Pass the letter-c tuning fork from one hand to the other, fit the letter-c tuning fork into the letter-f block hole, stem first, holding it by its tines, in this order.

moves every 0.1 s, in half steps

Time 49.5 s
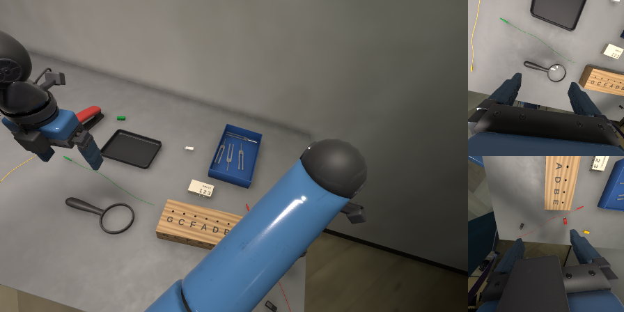C551 R540611289501600501495499600094e485578236 L433611322505600504599495487094e382572259

hold
B502499501
B507496502
B514493505
B520490507
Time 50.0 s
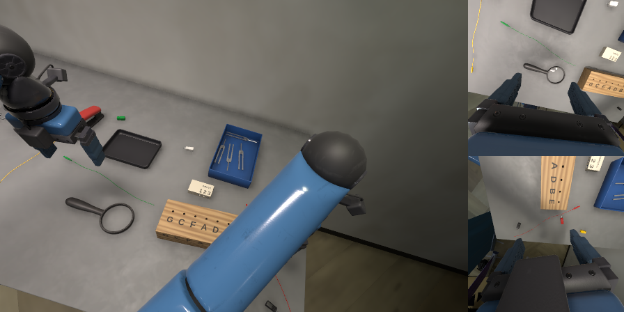C551 R541610294501600502494498600094e486578239 L434610326505600504599495488094e384572262

B525487509
B529485510
B532484511
R500500500 B532484512
B531484512
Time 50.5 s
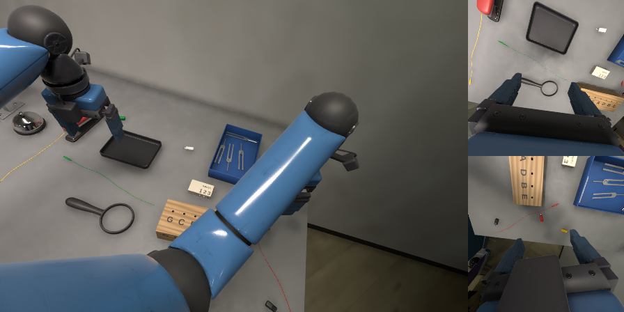C551 R547611314501600501490499600094e494578258 L438611342505600504600496492094e391572276

B529485511
B526486509
B521489507
B515492505
B508496503
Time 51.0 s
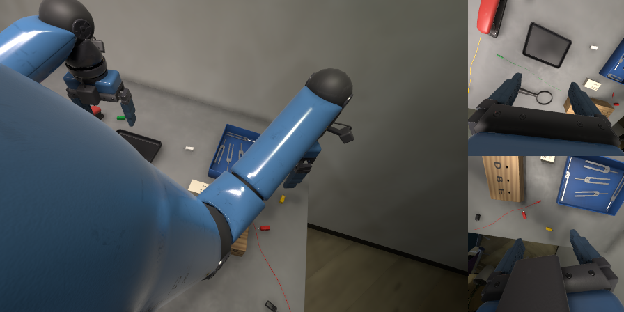C551 R551611331501600501487499599094e500578273 L442611356505600504600496495094e396572288

hold
hold
hold
hold
hold
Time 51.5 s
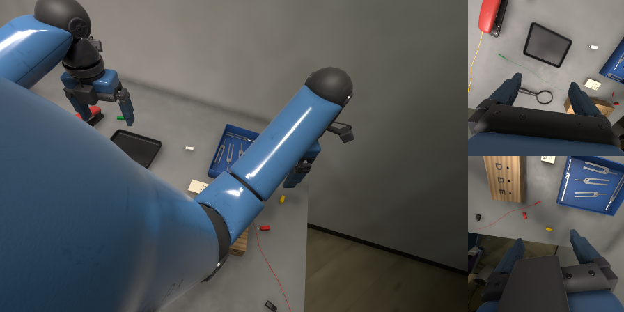C551 R550611331501600501487499599094e500578273 L441611355505600504600495495094e396572288

hold
hold
hold
hold
R497498500500502500500 L500496497
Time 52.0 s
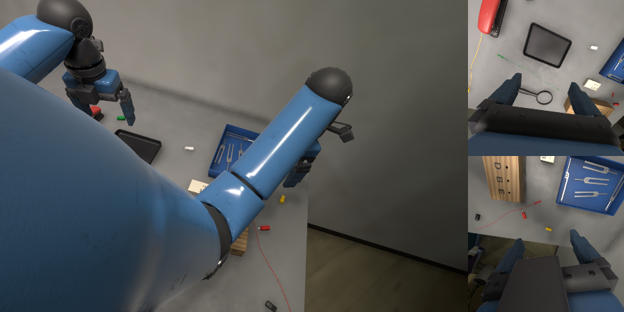C551 R550611331501600501487499599094e500578274 L441611356505600504600496495094e396572288

R497500502501506502500 L503494500500500497500
R492502509502514503500 L511488504501502492500
R487502515505522506500 L515482506503502488500
R481502518508530507500 L519476505505502484500
R479502519508534507500 L521472504505502481500
